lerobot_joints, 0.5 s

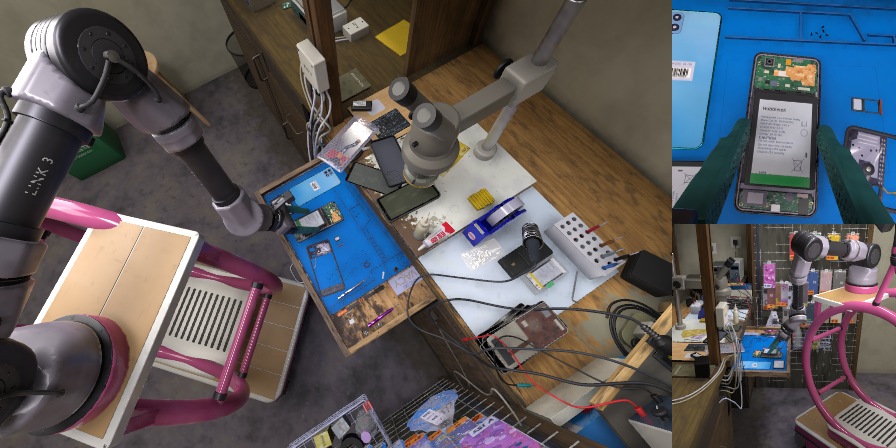R joints -88 74 -17 119 26 -47 -135, 456 367 40, 44 39 -81, 66 -75 0, 59. Camera 696 70 876, -18 33 -93, 97 24 -10
{"j1.pos": -87.8, "j2.pos": 74.5, "j3.pos": -16.8, "j4.pos": 119.4, "j5.pos": 25.8, "j6.pos": -46.9, "j7.pos": -134.7, "grip.pos": 74}

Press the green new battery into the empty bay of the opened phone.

{"j1.pos": -87.9, "j2.pos": 76.1, "j3.pos": -16.7, "j4.pos": 117.7, "j5.pos": 26.0, "j6.pos": -46.7, "j7.pos": -134.5, "grip.pos": 60}
